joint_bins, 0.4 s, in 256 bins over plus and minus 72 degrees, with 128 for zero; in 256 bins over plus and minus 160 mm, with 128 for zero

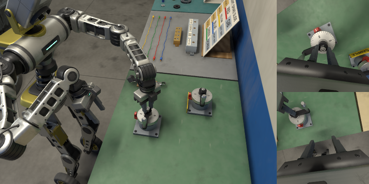R joints 69 49 -57 130 -112 101 62, 408 -169 1071, 38 6 -92, 15 -99 0, 58. L joints 86 -2 -87 46 -95 89 -160, 554 -9 992, 0 0 -100, 47 88 0, 27. Torso joints 471. Base. Camera 798 -647 1780, -29 64 -71, 93 37 -4

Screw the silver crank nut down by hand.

128 128 128 128 128 128 128 134 128 127 128 126 127 128 184 63 128 128 128 128
